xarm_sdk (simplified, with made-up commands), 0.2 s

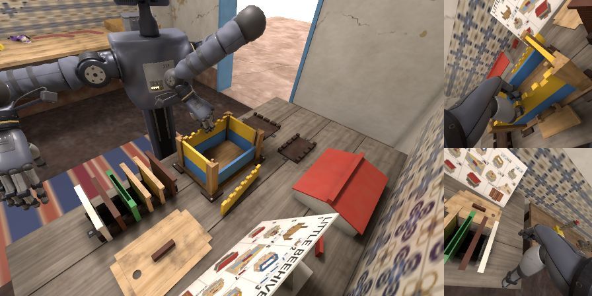R 456 -406 223, 0 0 -100, 100 0 0, 96, tips 15 -12 123, 21 106 124, 4 106 125, -13 107 122, -28 104 102. L 335 94 137, -4 32 -95, -96 -28 -6, 6, tips 15 -36 124, 24 -56 126, 6 -57 125, -10 -43 56, -22 -42 51. Base. Camera 932 -188 635, -63 38 -67, 49 87 4
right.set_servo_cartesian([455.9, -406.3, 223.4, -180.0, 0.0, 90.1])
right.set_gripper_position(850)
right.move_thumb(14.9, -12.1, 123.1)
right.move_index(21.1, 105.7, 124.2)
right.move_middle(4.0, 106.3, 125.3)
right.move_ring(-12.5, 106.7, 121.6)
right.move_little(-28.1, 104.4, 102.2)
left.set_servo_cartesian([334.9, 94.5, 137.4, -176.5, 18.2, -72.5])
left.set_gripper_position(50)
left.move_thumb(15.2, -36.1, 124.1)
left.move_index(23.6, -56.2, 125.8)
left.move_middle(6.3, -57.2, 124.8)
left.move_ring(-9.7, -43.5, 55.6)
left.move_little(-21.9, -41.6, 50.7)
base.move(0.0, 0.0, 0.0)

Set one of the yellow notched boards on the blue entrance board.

right.set_servo_cartesian([456.1, -406.0, 223.3, -180.0, 0.0, 90.1])
right.move_thumb(14.9, -12.0, 123.1)
left.set_servo_cartesian([335.1, 94.6, 137.3, -176.6, 18.1, -72.5])
left.set_gripper_position(0)
left.move_thumb(15.2, -37.0, 123.6)
left.move_index(23.7, -56.2, 125.2)
left.move_middle(6.3, -57.2, 124.3)
left.move_ring(-9.8, -43.7, 55.5)
left.move_little(-21.6, -41.6, 50.7)
base.move(0.1, 0.0, 0.0)
